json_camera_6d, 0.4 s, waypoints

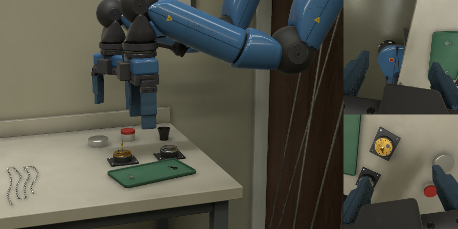R -147 -35 1476, 1 97 25, -83 -13 54, 94. L -60 4 1163, 1 97 25, -29 -24 93, 94. Camera 485, -1 -97 -25
{"right": {"position": [-0.147, -0.035, 1.476], "rotation": [-0.553, 0.215, -0.805, -0.833, -0.129, 0.538], "gripper": 0.094}, "left": {"position": [-0.060, 0.004, 1.163], "rotation": [-0.957, 0.084, -0.276, -0.288, -0.235, 0.928], "gripper": 0.094}}

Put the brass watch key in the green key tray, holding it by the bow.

{"right": {"position": [-0.133, 0.005, 1.423], "rotation": [-0.268, 0.244, -0.932, -0.963, -0.051, 0.264], "gripper": 0.094}, "left": {"position": [-0.060, 0.004, 1.163], "rotation": [-0.957, 0.084, -0.276, -0.288, -0.235, 0.928], "gripper": 0.094}}
